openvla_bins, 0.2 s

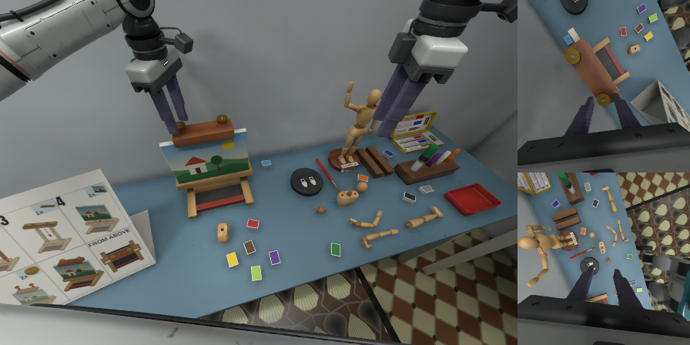R 264 -107 427, 0 63 77, -22 76 -62, 47. L -214 -133 532, 0 63 77, -17 76 -62, 47. Base. Camera 614, 0 -63 -78

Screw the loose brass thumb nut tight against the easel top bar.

128 128 128 128 128 128 94 128 116 113 128 128 128 94 128 128 128
